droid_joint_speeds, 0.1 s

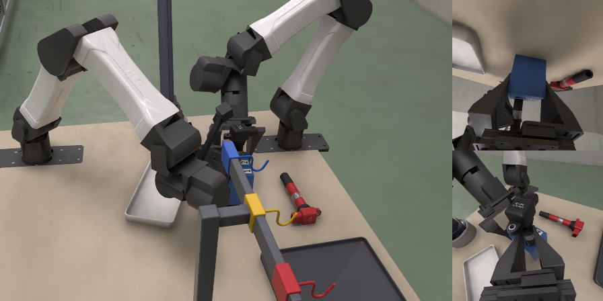R joints 42 36 87 53 26 90, 254 110 128, -58 68 -44, 74 67 6, 21. L joints 75 -24 145 42 130 65, 188 125 47, 68 -5 -73, 8 100 0, 60. Camera 980 -92 685, -78 20 -59, 19 98 7

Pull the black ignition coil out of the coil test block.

[-0.01, 0.00, -0.04, 0.12, 0.13, -0.31, 0.85, 0.02, 0.03, 0.03, -0.12, 0.10, 0.01, 0.35]
